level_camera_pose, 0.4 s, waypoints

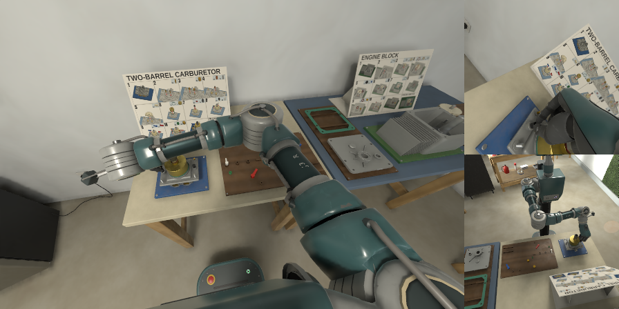R -258 465 304, 15 98 10, -38 -3 92, 0, tips 15 39 124, 16 54 126, 7 43 74, -10 40 66, -22 39 59. Base. Head -10 52. Camera 548, 0 79 61, 100 0 0
R435616326515598510462497592000t500500500i500500500m500500500r500500500l500500500 B500500500 E500500

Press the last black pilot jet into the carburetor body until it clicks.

R436620326t502514496i503486495m500500497r500500497l501500497
